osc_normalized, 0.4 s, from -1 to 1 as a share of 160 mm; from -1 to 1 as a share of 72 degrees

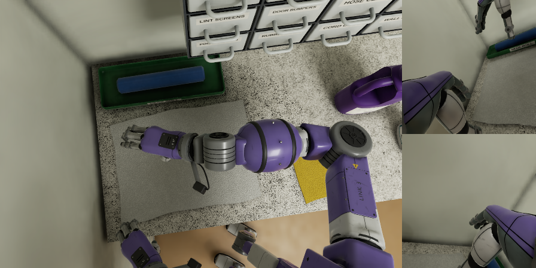R 496 -290 196, 38 19 -91, 92 2 39, 96, tips 15 -12 123, 21 106 124, 4 106 125, -13 107 122. L 424 -86 133, 14 -5 -99, -92 35 -15, 59, tips 15 -10 124, 21 -83 125, 4 -84 125, -12 -84 122. Base. Camera 345 -273 951, 5 -14 -99, -92 -38 1

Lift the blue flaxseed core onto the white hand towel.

[0.000, 0.000, 0.000, 0.000, 0.000, 0.000, -1.00, 0.000, 0.000, 0.000, 0.000, 0.000, 0.000, 0.000, 0.000, 0.000, 0.000, 0.000, 0.000, 0.000, 0.000, 0.000, 0.000, 0.000, 0.000, -0.22, 0.000, 0.000, 0.000, 0.000, 0.000, 0.000, 0.000, 0.000, 0.000, 0.000, 0.000, 0.000, 0.027, -0.002, 0.034]
